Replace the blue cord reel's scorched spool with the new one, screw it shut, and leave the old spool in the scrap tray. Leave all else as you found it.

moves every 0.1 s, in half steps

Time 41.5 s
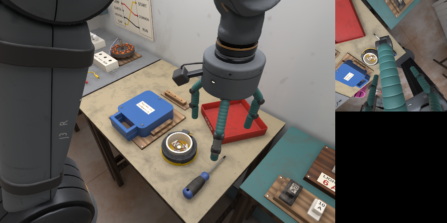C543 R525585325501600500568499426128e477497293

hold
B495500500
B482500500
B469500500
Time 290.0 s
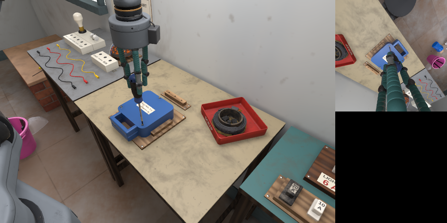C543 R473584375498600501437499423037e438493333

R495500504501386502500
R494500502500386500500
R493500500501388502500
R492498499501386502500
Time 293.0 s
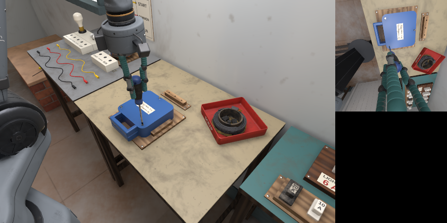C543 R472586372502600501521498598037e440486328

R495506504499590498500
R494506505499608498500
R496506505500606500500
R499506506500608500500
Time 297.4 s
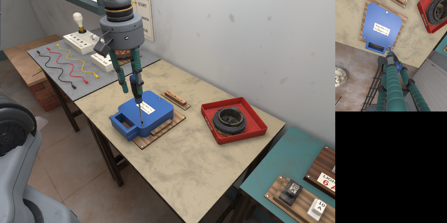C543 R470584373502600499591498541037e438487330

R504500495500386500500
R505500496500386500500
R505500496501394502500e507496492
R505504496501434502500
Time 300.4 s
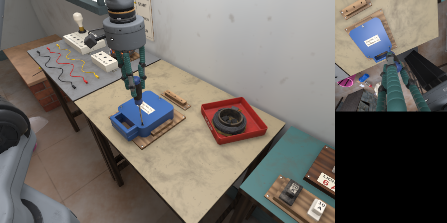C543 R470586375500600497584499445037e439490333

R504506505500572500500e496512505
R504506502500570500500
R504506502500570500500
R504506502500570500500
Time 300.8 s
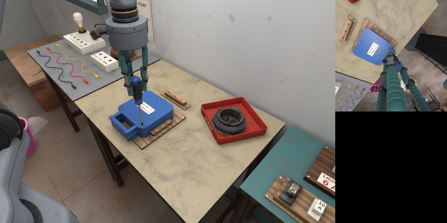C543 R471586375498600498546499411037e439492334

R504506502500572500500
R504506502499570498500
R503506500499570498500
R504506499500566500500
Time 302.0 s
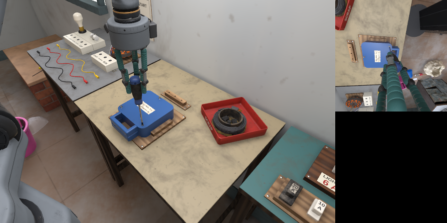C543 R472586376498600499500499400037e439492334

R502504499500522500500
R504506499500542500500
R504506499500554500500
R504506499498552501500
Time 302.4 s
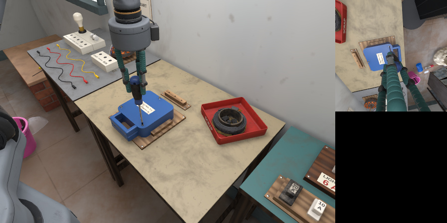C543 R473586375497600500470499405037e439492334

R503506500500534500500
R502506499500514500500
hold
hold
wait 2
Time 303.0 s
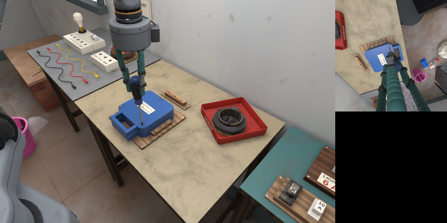C543 R473586375497600500462499408036e439493334

hold
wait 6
R500504500500494500500
R500500500500484500500
R500490500500486500500
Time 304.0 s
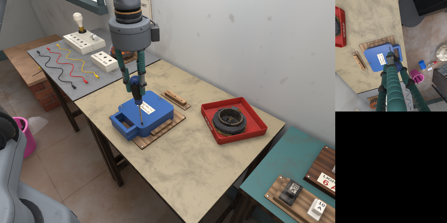C543 R473586375497600499468499405036e439492334

R500478500500490500500
R500464500502472499500
R498456504503446500500
R503464515503422500500
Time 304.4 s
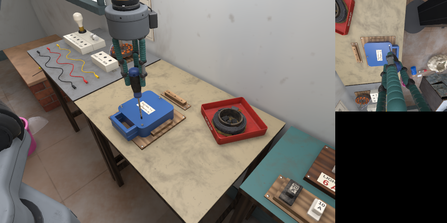C543 R472578376498600500497500400036e438490332

R507480527503406500500
R510494537503400500500
R512498541503400500500
R514500539503400500500
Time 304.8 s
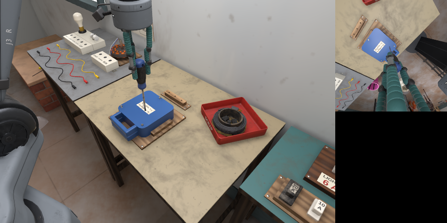C543 R475576384498600499566500424036e443491336

R514500539504400499500
R515500541503398498500
R517500540503398498500e520518527
R518500541502398499500e521520529
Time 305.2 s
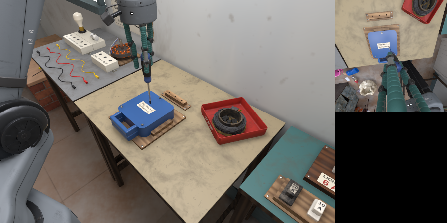C543 R478576392500600500600500491036e448494342

R518500541502398499500
R519500543502398499500
R519502543503400500500
R519502543502400499500
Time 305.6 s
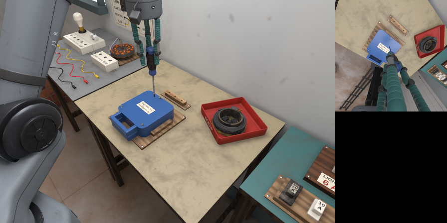C543 R482576402501600500578499562036e454499349

R521500542502400499500
R518500539502414499500
R515500531502432499500
R506500518502460499500
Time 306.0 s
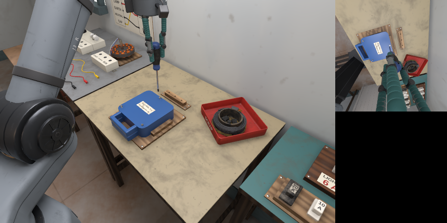C543 R486576409502600501531499595036e461505355

R502498506
hold
R500498500500500500500
hold
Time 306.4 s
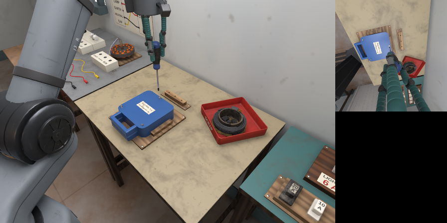C543 R486576410502600501529499596036e461506355

hold
hold
hold
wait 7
R505514496
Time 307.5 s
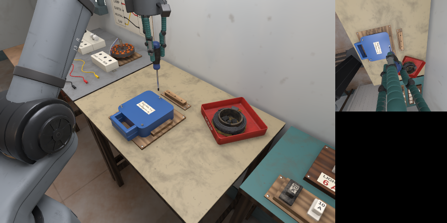C543 R486577410502600501529499596036e461506356

R508526494
R506526495
R500522497
R498516501
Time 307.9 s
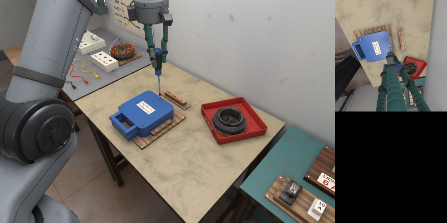C543 R487582409502600501528499596036e461506355

R498512501
R502508499
R502506499
R500506500
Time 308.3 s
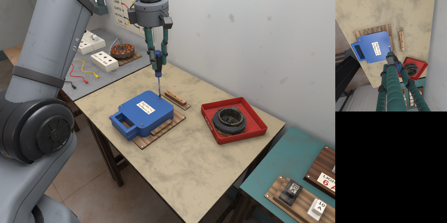C543 R487584409502600501529499596036e461506355

R500508500
hold
hold
hold
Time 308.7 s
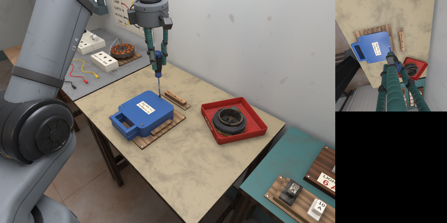C543 R487584409502600501529498596036e461506355

hold
hold
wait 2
R498508501500544500500
R497508502500588500500
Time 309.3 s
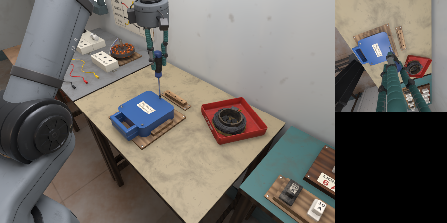C543 R486584409502600501549498587036e461506355

R496508505497606500500
R496508505497606500500e486518515
R498508507500608500500e486518515
R499508506500610500500
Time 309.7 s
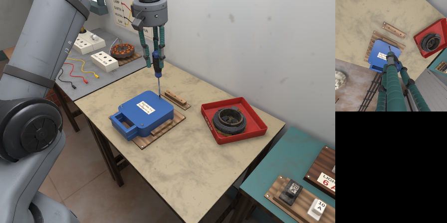C543 R485584410502600499596498526036e458509358

R500508507499606498500
R501508509497606500500
R503508508498606501500
R504508505500608500500
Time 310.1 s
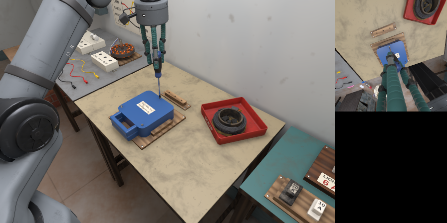C543 R486585411500600498586499449036e459514361

R505506504499608498500
R505506504499606498500
R505506504499608498500e500526510
R507506502499608498500
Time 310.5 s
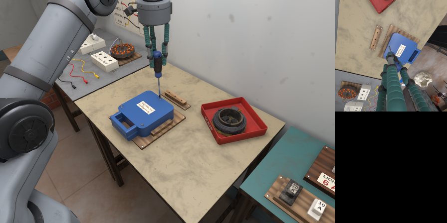C543 R487585412499600498525499403036e459518362

R508506501499606498500
R507506500500608500500
R507506500499608498500
R506506498497608500500e498528504
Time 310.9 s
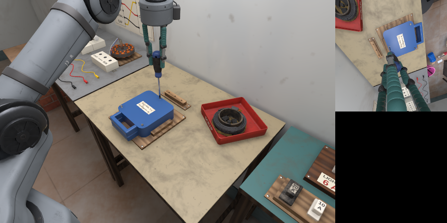C543 R488585412498600500447499415036e460522363

R505506496497606500500
R504506495499606498500
R501506494499606498500
R502506496497608500500
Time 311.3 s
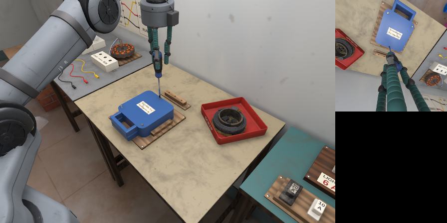C543 R489585411498600502402498478036e459526363

R502506496497606500500e498530504
R499506496497600500500
R499498496499556498500
R500490500500502500500
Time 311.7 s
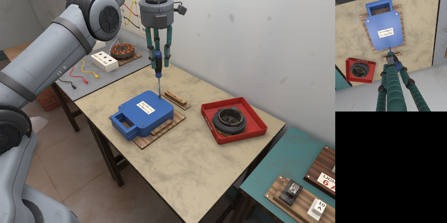C543 R489584410499600502405498531036e458531363

R501490504500446500500
R502494506500406500500
R500498507503390500500
R498498507503388500500
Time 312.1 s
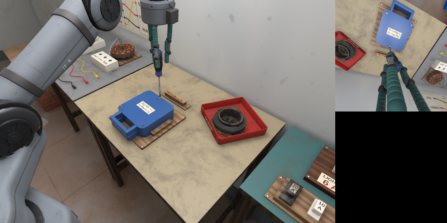C543 R489583411498600501407498463036e460525363

R495498506503386500500
R496498505501386502500e506484501
R495500504501388502500
R494500502501386502500
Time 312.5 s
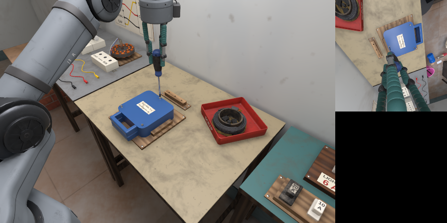C543 R488583412498600499467498405036e460521363

R493498500503386500500
R493498500503388500500
R492500499500388500500
R493500498500386500500
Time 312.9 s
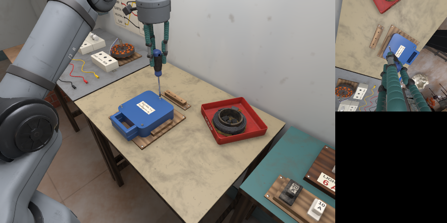C543 R486583412500600498549498413036e460516362

R495500496501386502500
R495498494501386502500e496484491
R497498492501388502500e496484491
R497500492500386500500
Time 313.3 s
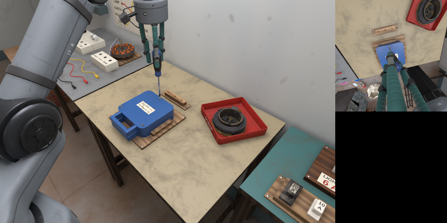C543 R485583411501600499598499480036e459512360

R500500493500386500500
R502500493501384502500
R502500493501386502500
R504500492500388500500
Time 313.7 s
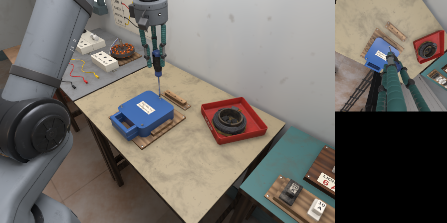C543 R486583409502600500579498561036e460507357

R504498495500386500500
R505500496501392502500
R505504496501434502500
R503506500500478500500
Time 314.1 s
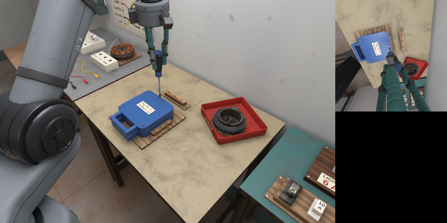C543 R487584409501600501529498596036e462505354

R498508501
R498508501500500500500
hold
hold
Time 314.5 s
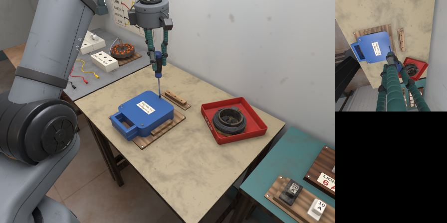C543 R487585409502600501529498596036e462506355

R500504500
hold
hold
hold
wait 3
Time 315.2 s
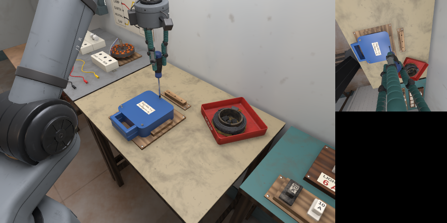C543 R487585409502600501529498596036e462505355

R498504501500544500500
R497506502500588500500
R496506505497606500500
R498506507497606500500
